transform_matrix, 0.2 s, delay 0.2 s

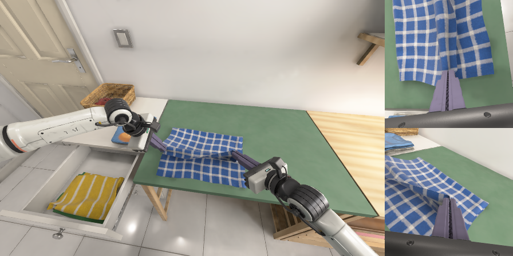R 472 -175 866, 81 37 -45, 44 -90 7, 2. L 515 129 857, 23 -29 -93, -95 13 -28, 2. Base. Head 0 45. Camera 151 0 1341, 71 0 -71, 0 -100 0
right matrix: 0.378 0.440 0.814 0.472 0.254 -0.895 0.366 -0.175 0.890 0.069 -0.450 0.866; gripper: 0.002
left matrix: -0.200 -0.953 0.230 0.515 -0.948 0.129 -0.290 0.129 0.247 -0.276 -0.929 0.857; gripper: 0.002
base: 0.000 0.000 0.000
head: 0.001 0.787

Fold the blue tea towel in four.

right matrix: 0.341 0.429 0.836 0.436 0.259 -0.898 0.355 -0.171 0.903 0.096 -0.418 0.837; gripper: 0.000
left matrix: -0.171 -0.978 0.121 0.484 -0.959 0.137 -0.250 0.132 0.228 -0.159 -0.961 0.832; gripper: 0.000
head: 0.001 0.786
